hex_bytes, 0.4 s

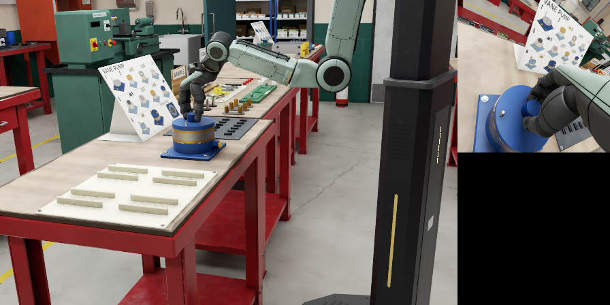R -126 370 1584, -2 100 1, -62 -2 78, 30, tips 20 30 149, 31 79 150, 7 79 150, -13 52 67. Base. Camera 490, -1 30 95, 100 2 0

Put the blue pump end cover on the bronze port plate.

800800800800800800A8D7F67B080480486C8058008698068007FF80E800800800
